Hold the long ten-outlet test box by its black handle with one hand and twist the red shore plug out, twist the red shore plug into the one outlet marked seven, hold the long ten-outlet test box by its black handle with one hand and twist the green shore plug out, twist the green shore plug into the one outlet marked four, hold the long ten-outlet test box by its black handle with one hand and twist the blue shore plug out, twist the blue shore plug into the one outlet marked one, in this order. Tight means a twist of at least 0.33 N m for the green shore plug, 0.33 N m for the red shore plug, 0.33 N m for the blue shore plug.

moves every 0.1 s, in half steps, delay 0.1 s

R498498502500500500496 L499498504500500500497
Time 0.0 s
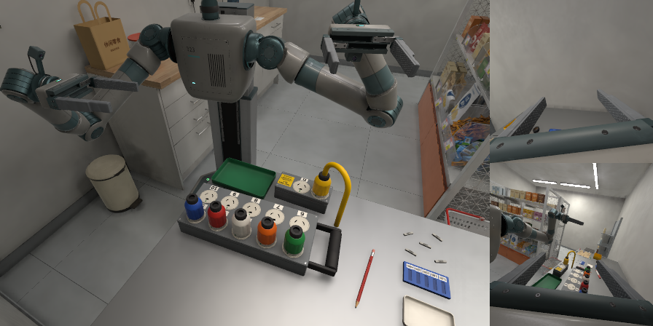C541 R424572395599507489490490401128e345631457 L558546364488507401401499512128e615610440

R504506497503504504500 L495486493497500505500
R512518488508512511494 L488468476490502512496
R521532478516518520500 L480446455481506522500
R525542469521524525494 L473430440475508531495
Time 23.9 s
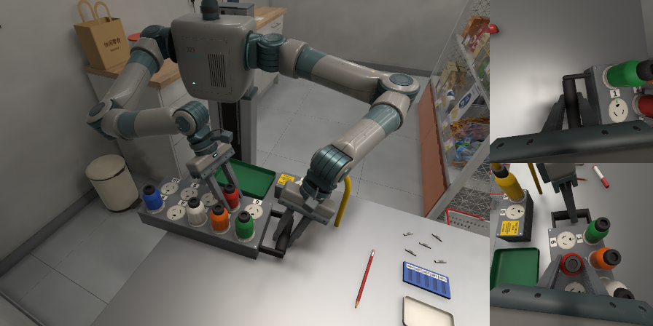C541 R489643367535590473438500421047e392604421 L522657345465593487410471533030e604584415

R498504500502530500500
R498504500502524500500
hold
R500504502
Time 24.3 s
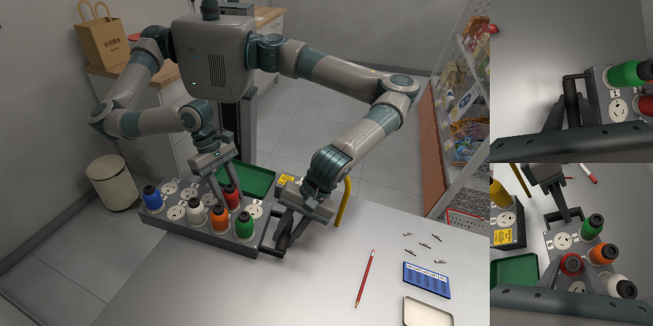C541 R489643367531590468428500430047e393604421 L522657345465593487410471533030e604584415

hold
hold
R498502502502512500500
R498498502502520500500
R498498500502528500500
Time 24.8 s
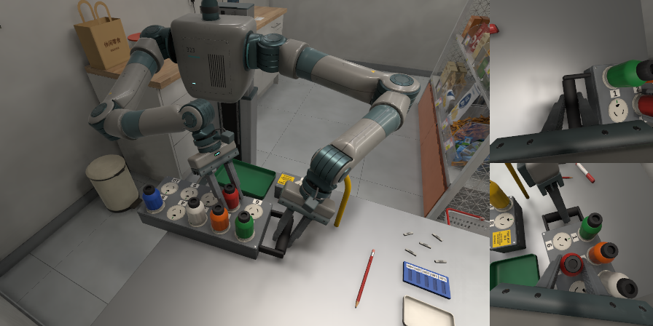C541 R489643366529590467425500434047e394604421 L522657345465593487410471533030e604584415

R498498500502530500500e524508500
R498498500502532500500
R498498500502532500500
R498498500502530500500
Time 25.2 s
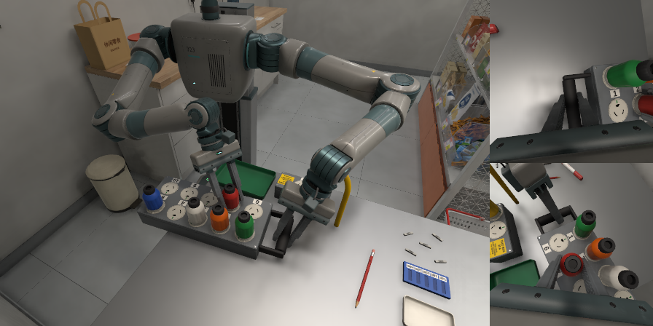C541 R489643366524590463417500445047e396605421 L522657345465593487410471533030e604583415

R498496500500526500500
R496492501500520500500
R496490501
R496488503500512500500
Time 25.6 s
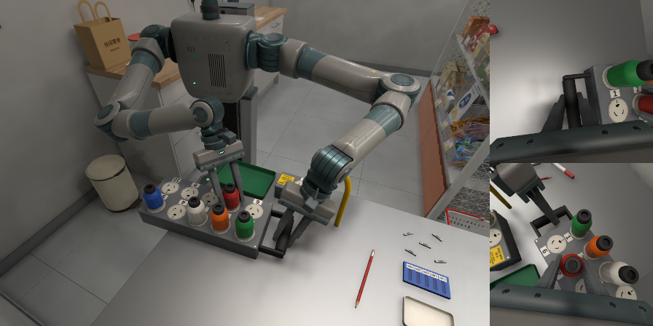C541 R489643366521590462412500452047e398605421 L522657345465593487410471534030e604583415

hold
hold
hold
R496490503500508500517
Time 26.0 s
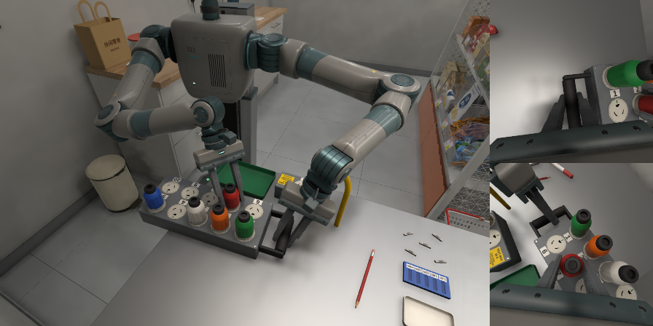C541 R489643366520590462412500453047e398605421 L522657344465593487410471534030e604583415

hold
R497494505500506500500
hold
hold
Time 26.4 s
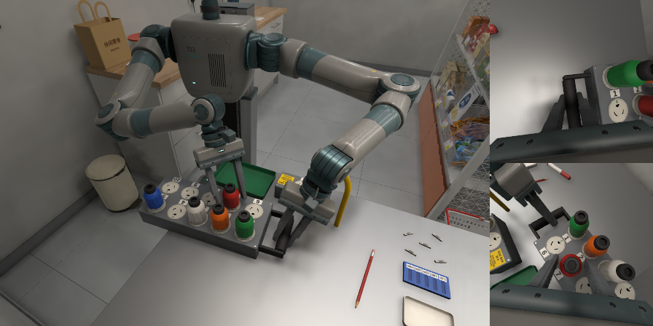C541 R488641366519590461410500456064e399605420 L523657345465593487410471533030e604583415

hold
R498482502
R498460502
R498428502
R500406502
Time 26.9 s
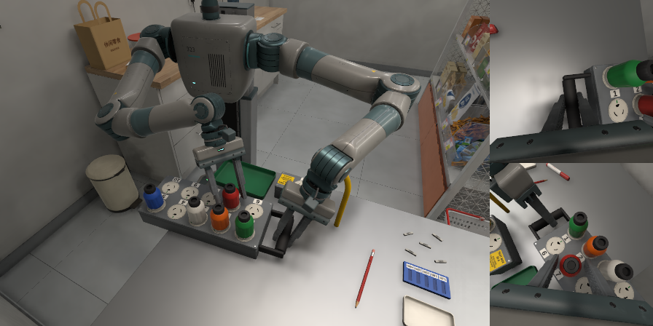C541 R488638366519590461410500456064e399601420 L523657345465593487410471533030e604583415

R506398489500498502500
R513406469504496501500
R526438441507494503500
R534472417509492505500
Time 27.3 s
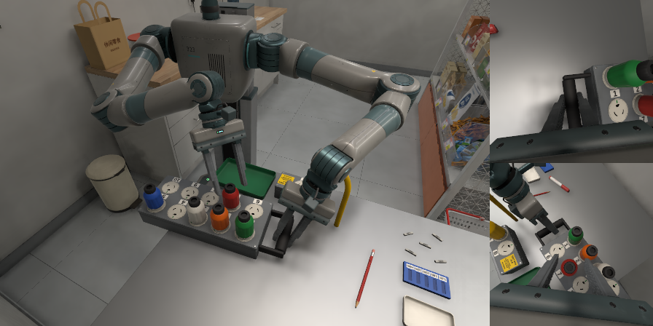C541 R490622363519591462411500455064e404590417 L523657345465593487410471533030e604583415

R539498408509490506500
R535506413509492505500
R527506434505494503500
R516504454502496502500
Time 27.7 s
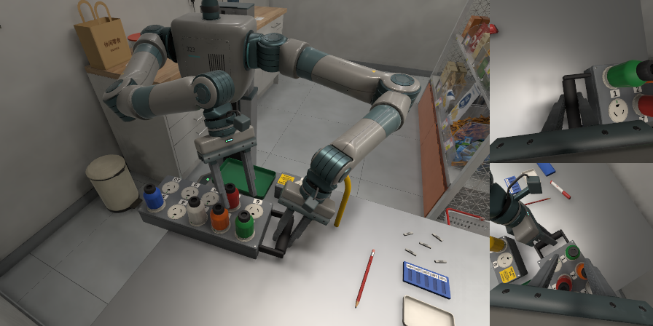C541 R496621348518594470413501451064e420582417 L523657345465593487410471533030e604583415

R508502476
hold
hold
R498498502498500500500
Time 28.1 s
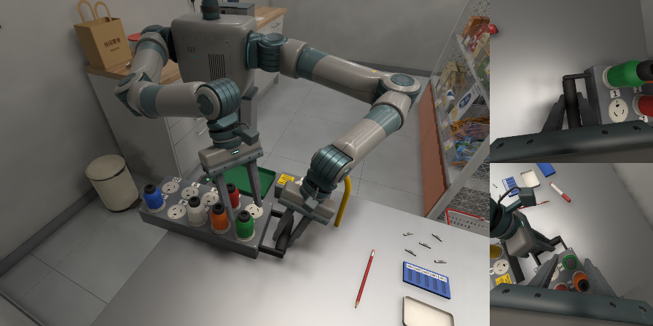C541 R498622343518594471414501449064e424580417 L523657345465593487410471533030e604583415

hold
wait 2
R499516504
R499538504
R497560505500502500500
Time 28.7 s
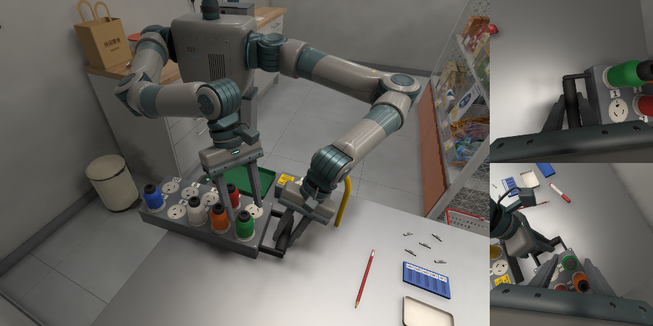C541 R498622343518594470414500449064e423580417 L523657345465593487410471533030e604583415

R497568505
R497570505
R499568504e505546505
R498560502e507544507
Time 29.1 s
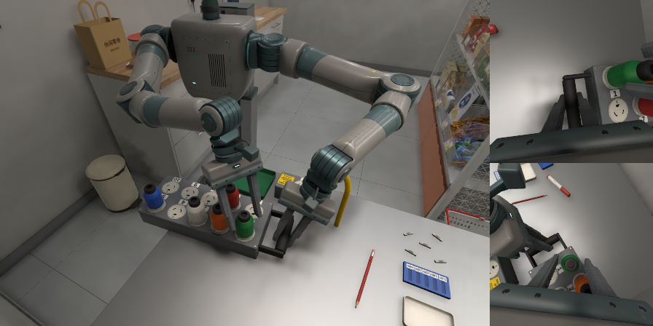C541 R498633343517594470413500450064e422587417 L523657345465593487410471533030e604583415

R498548502
R499528504
hold
hold
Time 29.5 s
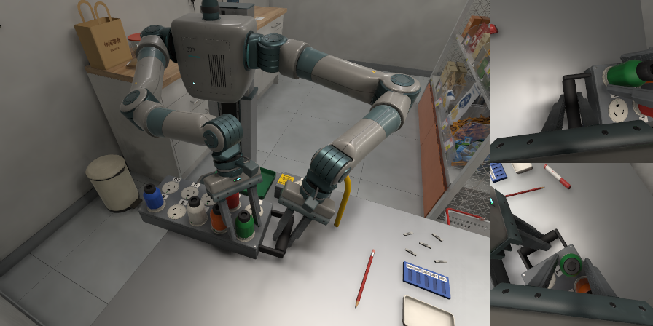C541 R498643343517594471413500450064e422593418 L523657345465593487410471533030e604583415

R498496502500500500460
R498496502500500500460
R498496502500500500460
R498496502498500500490
